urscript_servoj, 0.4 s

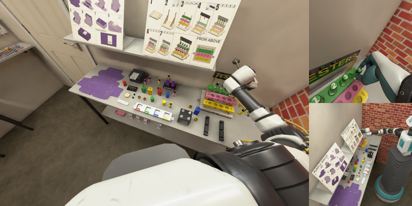R joints -1 61 90 11 -83 106, 388 -684 213, 24 -21 -95, -13 -97 18, 6, tips 16 32 124, 15 61 125, 6 45 63, -10 43 56, -22 42 51. Torso joints 439. Base. Head -14 55. Camera 61 -24 711, 55 -14 -82, -24 -97 0
servoj([-0.0188, 1.0632, 1.5765, 0.1968, -1.4515, 1.8437])
rq_move(238)
set_thumb([0.016, 0.032, 0.124])
set_index([0.015, 0.061, 0.125])
set_middle([0.006, 0.045, 0.063])
set_ring([-0.010, 0.043, 0.056])
set_little([-0.022, 0.042, 0.051])
set_torso([0.439])
set_base([0.000, 0.000, 0.0000])
set_head([-0.2450, 0.9611])

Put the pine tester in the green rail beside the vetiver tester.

servoj([0.1155, 0.9690, 1.4401, 0.1496, -1.4072, 1.7238])
rq_move(255)
set_thumb([0.017, 0.040, 0.122])
set_index([0.016, 0.053, 0.123])
set_middle([0.006, 0.044, 0.064])
set_little([-0.021, 0.041, 0.051])
set_base([0.000, 0.000, 0.0001])
